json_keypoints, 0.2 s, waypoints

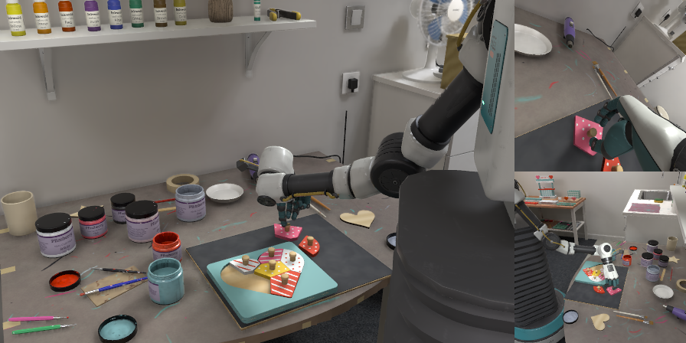R 417 -535 54, 0 0 -100, -22 -98 0, 27, tips 15 26 125, 23 68 125, 7 68 125, -10 40 66, -21 39 59. Base. Camera 179 563 675, 26 -88 -40, -96 -28 -1
{"arm": {"points": [416.5, -535.4, 173.9, 421.7, -512.3, 53.9, 411.4, -558.1, 53.8], "thumb": [15.1, 25.7, 124.8], "index": [23.5, 67.8, 125.4], "middle": [6.7, 67.5, 125.4], "ring": [-9.8, 40.1, 65.6], "little": [-21.0, 39.3, 59.0]}, "base": [0.0, 0.0, 0.000]}

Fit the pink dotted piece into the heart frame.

{"arm": {"points": [415.6, -535.1, 161.4, 421.0, -512.0, 41.4, 410.7, -557.8, 41.3], "thumb": [15.3, 25.4, 124.8], "index": [23.4, 68.2, 125.4], "middle": [6.7, 68.3, 125.4], "little": [-20.7, 39.4, 59.1]}, "base": [0.0, 0.1, 0.000]}
